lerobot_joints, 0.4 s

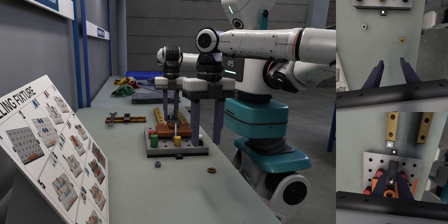R joints 94 27 -85 114 -84 95 2, 367 -66 86, 0 0 -100, -100 7 0, 28. L joints 137 72 -124 124 -73 92 145, 348 320 128, 0 0 -100, -99 -12 0, 52. Torso joints 332. Base. Camera 575 950 372, -18 -95 -25, -98 19 2
{"right_j1.pos": 94.0, "right_j2.pos": 27.1, "right_j3.pos": -85.0, "right_j4.pos": 114.2, "right_j5.pos": -83.8, "right_j6.pos": 94.7, "right_j7.pos": 1.7, "right_grip.pos": 22, "left_j1.pos": 136.8, "left_j2.pos": 72.1, "left_j3.pos": -123.7, "left_j4.pos": 124.4, "left_j5.pos": -73.0, "left_j6.pos": 92.1, "left_j7.pos": 145.2, "left_grip.pos": 40, "t1.pos": 331.7, "forward.pos": 0.0, "left.pos": 0.0, "turn_left.pos": 0.0}

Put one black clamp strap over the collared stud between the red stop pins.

{"right_j1.pos": 93.2, "right_j2.pos": 27.2, "right_j3.pos": -85.6, "right_j4.pos": 114.5, "right_j5.pos": -84.8, "right_j6.pos": 94.1, "right_j7.pos": 1.7, "right_grip.pos": 0, "left_j1.pos": 136.8, "left_j2.pos": 72.1, "left_j3.pos": -123.6, "left_j4.pos": 124.4, "left_j5.pos": -73.0, "left_j6.pos": 92.2, "left_j7.pos": 145.3, "left_grip.pos": 40, "t1.pos": 331.7, "forward.pos": -0.1, "left.pos": 0.0, "turn_left.pos": 0.0}
